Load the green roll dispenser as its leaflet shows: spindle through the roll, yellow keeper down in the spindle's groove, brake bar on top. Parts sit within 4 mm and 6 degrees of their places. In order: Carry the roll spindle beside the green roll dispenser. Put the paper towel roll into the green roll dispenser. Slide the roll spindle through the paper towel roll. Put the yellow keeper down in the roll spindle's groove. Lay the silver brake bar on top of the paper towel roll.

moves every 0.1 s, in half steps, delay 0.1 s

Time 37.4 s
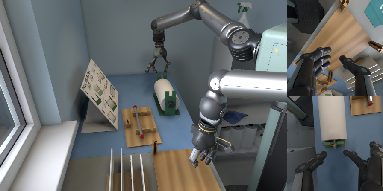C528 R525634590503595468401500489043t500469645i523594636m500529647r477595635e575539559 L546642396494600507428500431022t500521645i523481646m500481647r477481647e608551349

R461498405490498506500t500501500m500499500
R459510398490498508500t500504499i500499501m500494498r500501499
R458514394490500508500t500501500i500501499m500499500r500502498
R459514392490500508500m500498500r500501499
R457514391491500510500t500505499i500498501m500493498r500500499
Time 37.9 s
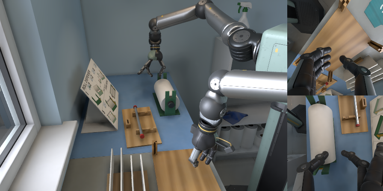C528 R515634566499592461401494489032t500474644i523602630m500523646r477601631e581541562 L546642396494600507428500431022t500521645i523481646m500481647r477481647e608551349

R458514394492500508500t500500501i500500499m500500501r500502498
R457516396492500506500t500504500i500499501m500495499r500501499
R458518394495498505500t500499501i500502499m500504502
R460522394499498502500r500504496
R462526393505498495500m500504501
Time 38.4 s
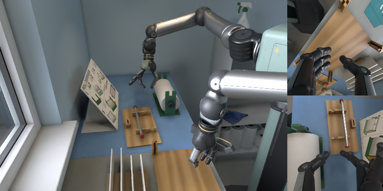C528 R501640534494589455401487489028t500476645i523603629m500521646r477599633e577552563 L546642396494600507428500431022t500521645i523481646m500481647r477481647e608551349

R463530391513498491500
R465532391515498490500r500502498
R467530398515498490500
R473526416513498491500
R482518442510498494500r500502498
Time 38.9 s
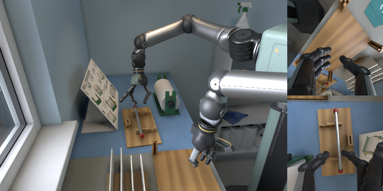C528 R490649506503594465401498486031t500475645i523603629m500524647r477598633e554560552 L546642395494600507428500431022t500521645i523481646m500481647r477481647e608551349

R492510467r500505496
R500502485502500501500
hold
hold
Rr500502498
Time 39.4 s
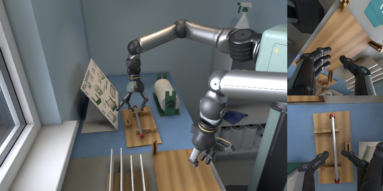C528 R488651500505595469401500486031t500475645i523603629m500524647r477601631e551562550 L546642396494600507428500431022t500521645i523481646m500481647r477481647e608551349

R502500501t500502500m500498500
R504506501t500503499m500496499r500501499
R504514501t500507498i500498502m500489497r500499500
R506528502t500501500i500500499m500498500r500502498
R506540500t500505499i500499501m500494498r500501499
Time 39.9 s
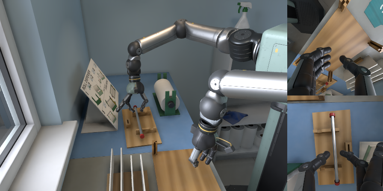C528 R488655500505595469401500486021t500479644i523601630m500517645r477598633e550562549 L546642396494600507428500431022t500521645i523481646m500481647r477481647e608551349

R506546500t500498501i500501498m500504501
R504544501i500503497m500503501r500504496
R504538501t500498501i500503497
R504532499t500501501i500503497m500500501
R504524499t500505500m500496500
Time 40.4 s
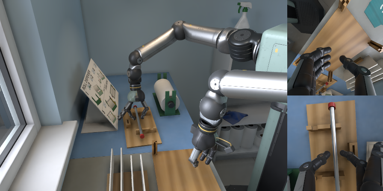C528 R489666500505595469401500486025t500478645i523600632m500520646r477598633e548564548 L546642396494600507428500431022t500521645i523481646m500481647r477481647e608551349

R502512501m500495500
Rt500506500i500503497m500495500
Rt500505500m500495500
Rt500501500m500499500
R502498499t500506497i500502498m500490496r500503497
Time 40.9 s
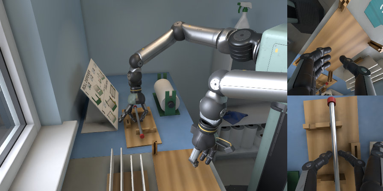C528 R489669500505595469401500486013t500484645i523599632m500515647r477598633e548564547 L546642396494600507428500431022t500521645i523481646m500481647r477481647e608551349

Rt500512495i500499500m500480491r500500499
Rt500516493i500496503m500475488r500497503
Rt500517493i500495504m500476488r500495504
Ri500496503r500495503
R504494501t500515493i500497502m500478489r500495503
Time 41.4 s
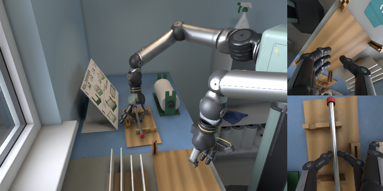C528 R489669500505595469401500486008t500486644i523592638m500512646r477593637e547564547 L546642396494600507428500431022t500521645i523481646m500481647r477481647e608551349

R502486501t500514494
R502474501m500479490r500494504
R504452501r500493504
R505432505498500499500
R510428523t500513494i500502499m500480490
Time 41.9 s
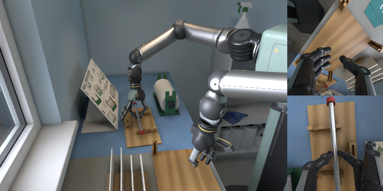C528 R489662500505595469401500486008t500486644i523587641m500512646r477585642e549563549 L546642396494600507428500431022t500521645i523481646m500481647r477481647e608551349

R517428546498502501500m500480491r500497501
R527434569495502503500m500481491r500497501e553476535
R536440588495502503500r500497501e566474540
R553446597t500512495r500497501
R567450597
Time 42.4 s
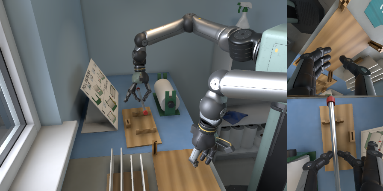C528 R495644517502594466401498487008t500486644i523589640m500512646r477580644e562556557 L546642396494600507428500431022t500521645i523481646m500481647r477481647e608551349

R578454589500502500500
R582458580502502499500e578446517
R586458581505500497500e573440507
R584458580505500497500
R577464574
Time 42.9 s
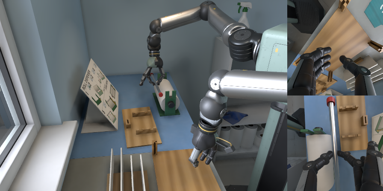C528 R519631543503595468401499488008t500486644i523589640m500512646r477578645e589540563 L546642395494600507428500431022t500521645i523481646m500481647r477481647e608551349

R571470567503500497500
R550480546
R529490524
R512496509
R505498503
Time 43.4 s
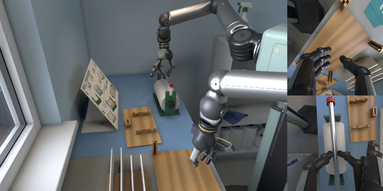C528 R530627553504595469401500488008t500486644i523589640m500512646r477578645e598535563 L546642396494600507428500431022t500521645i523481646m500481647r477481647e608551349

hold
hold
R504504499498502499500
R504512499496502499500
R504520499494504500500
R504526499492504500500
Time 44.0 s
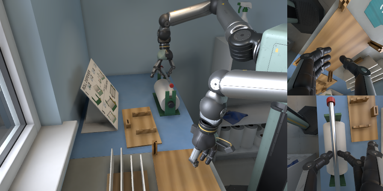C528 R530628553504595468401501489008t500486644i523589640m500512646r477578645e598536563 L546642396494600507428500431022t500521645i523481646m500481647r477481647e608551349

R504528499494502500500
R504526501
R504526501
R502526499
R502526499
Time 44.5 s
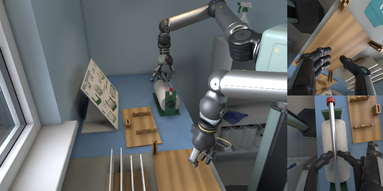C528 R531636554504593464400500491008t500486644i523589640m500512646r477578645e597540564 L546642396494600507428500431022t500521645i523481646m500481647r477481647e608551349

R504526501t500509496m500486494
R504522501498502499500t500503499m500495498
R502512499t500499500m500501500
R502504499500500500500
Rt500499500
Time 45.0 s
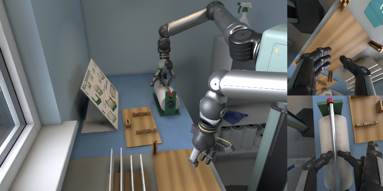C528 R531643553504593463400501492010t500485644i523589640m500513646r477578645e596543565 L546642396494600507428500431022t500521645i523481646m500481647r477481647e608551349

Rt500499500m500500499
Rt500497500m500502500
Rt500493500i500505497m500507500r500508496
Ri500507495r500514493
R502494501i500506496r500514492
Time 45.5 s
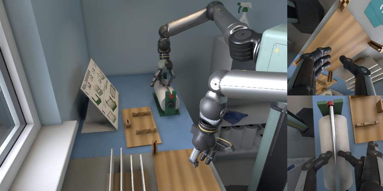C528 R531643553504593463400501491019t500481644i523591639m500517646r477581643e596543565 L546642396494600507428500431022t500521645i523481646m500481647r477481647e608551349

R504488501i500509492r500516490
R504472501i500508493r500512491
R502452499t500497500i500507494m500503500r500509493
R502426499t500494500i500505496m500506500r500505496
R504406501t500491500m500509500
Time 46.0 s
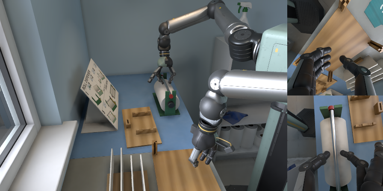C528 R530637553504593463400500491026t500477645i523600631m500521646r477600631e597541564 L546642396494600507428500431022t500521645i523481646m500481647r477481647e608551349

R504396501t500489500m500511500e506438477
R504402499t500488500m500512500e501434471
R502424499t500490500
R502452501
R502478501
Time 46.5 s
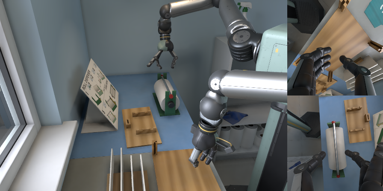C528 R531612553503593464400500491055t500463645i523603629m500536646r477603629e600525558 L546642395494600507428500431022t500521645i523481646m500481647r477481647e608552349

R502494501
hold
hold
hold
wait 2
R504500499
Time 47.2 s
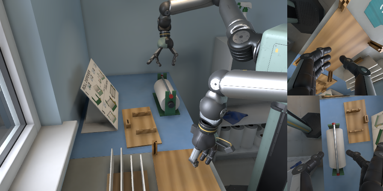C528 R530610553504593463400500491059t500461645i523603629m500537646r477603629e599525558 L546642396494600507428500431022t500521645i523481646m500481647r477481647e608552349

hold
hold
hold
hold
hold
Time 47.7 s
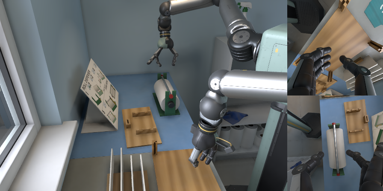C528 R531611553504593463400500491059t500461645i523603629m500537646r477603629e600525558 L546642396494600507428500431022t500521645i523481646m500481647r477481647e608552349

hold
hold
hold
hold
hold
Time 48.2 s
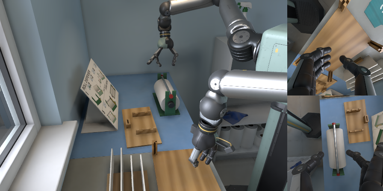C528 R531611553504593463400500491059t500461645i523603629m500537646r477603629e600525558 L546642396494600507428500431022t500521645i523481646m500481647r477481647e608552349

done
